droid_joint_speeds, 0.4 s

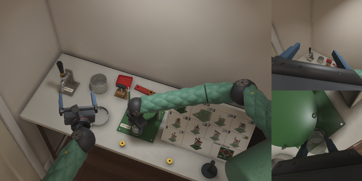R joints 68 5 -102 76 71 -72 -38, 721 208 866, 0 0 -100, -90 -43 0, 52. L joints -33 75 33 142 11 -45 -120, 632 464 1381, 99 -1 -12, -3 -99 -15, 110. Torso joints 900. Base. Camera -145 404 2482, 56 -12 -82, -23 -97 -1

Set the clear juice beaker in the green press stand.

[-0.02, -0.01, -0.01, -0.02, -0.02, 0.02, -0.01, 0.57, 0.00, 0.00, 0.00, 0.00, 0.00, 0.00, 0.00, 0.00, 0.000, 0.000, 0.000, 0.000]
